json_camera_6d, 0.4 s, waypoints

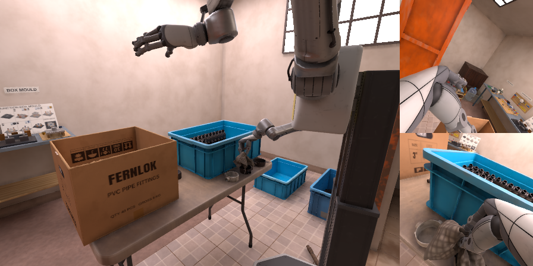R 276 144 1271, -14 99 6, -80 -15 58, 0, tips 16 38 135, 26 54 136, 7 53 136, -11 47 60. L -151 -274 648, -72 21 66, 65 -12 75, 104, tips 9 10 133, 25 -112 135, 7 -113 135, -11 -113 131. Base. Camera 612, -1 -96 -26
{"right": {"position": [0.276, 0.144, 1.271], "rotation": [-0.584, -0.038, -0.811, -0.800, -0.146, 0.583], "gripper": 0.000, "thumb": [0.016, 0.038, 0.135], "index": [0.026, 0.054, 0.136], "middle": [0.007, 0.053, 0.136], "ring": [-0.011, 0.047, 0.060]}, "left": {"position": [-0.151, -0.274, 0.648], "rotation": [-0.242, -0.969, 0.049, 0.648, -0.123, 0.751], "gripper": 0.104, "thumb": [0.009, 0.010, 0.133], "index": [0.025, -0.112, 0.135], "middle": [0.007, -0.113, 0.135], "ring": [-0.011, -0.113, 0.131]}, "base": [0.000, 0.000, 0.000]}

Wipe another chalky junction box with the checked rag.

{"right": {"position": [0.211, 0.167, 1.219], "rotation": [-0.579, -0.044, -0.814, -0.802, -0.149, 0.579], "gripper": 0.000, "thumb": [0.020, 0.067, 0.123], "index": [0.022, 0.040, 0.130], "middle": [0.006, 0.039, 0.128], "ring": [-0.011, 0.047, 0.060]}, "left": {"position": [-0.151, -0.274, 0.648], "rotation": [-0.242, -0.969, 0.049, 0.648, -0.124, 0.751], "gripper": 0.104, "thumb": [0.009, 0.010, 0.133], "index": [0.025, -0.112, 0.135], "middle": [0.007, -0.113, 0.135], "ring": [-0.011, -0.113, 0.131]}, "base": [0.000, 0.000, 0.000]}
